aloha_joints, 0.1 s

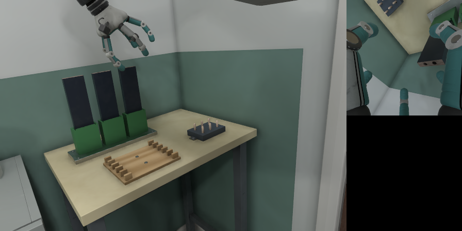R joints 23 51 77 -39 59 24, 600 -368 305, -22 -49 -84, 92 -40 0, 129, tips 0 -74 147, 69 -22 147, 43 58 147, -43 58 147, -68 -22 147. Torso joints 861. Base. Camera 86 246 337, 51 -80 -31, -86 -50 -10
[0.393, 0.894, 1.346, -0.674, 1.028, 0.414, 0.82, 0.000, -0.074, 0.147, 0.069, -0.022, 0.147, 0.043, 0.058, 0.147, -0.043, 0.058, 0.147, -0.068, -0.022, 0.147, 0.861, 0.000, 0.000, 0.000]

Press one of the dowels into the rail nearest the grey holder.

[0.459, 0.783, 1.528, -0.643, 0.932, 0.407, 0.71, 0.000, -0.068, 0.147, 0.058, -0.019, 0.147, 0.036, 0.049, 0.147, -0.036, 0.049, 0.147, -0.057, -0.018, 0.147, 0.861, 0.000, 0.000, 0.000]
